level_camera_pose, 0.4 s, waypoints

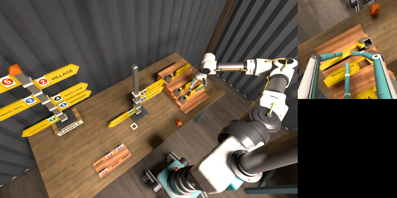R 380 964 707, -5 100 -5, -94 -3 35, 38, tips 0 -25 199, 22 13 199, -22 12 200. Base. Camera 1104, 3 84 53, 100 -3 0
R595741427495600495406497535038t500500500i500500500m500500500 B500500500

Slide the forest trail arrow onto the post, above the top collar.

R595748427494600496406496535037t500502500i499500500m501500500
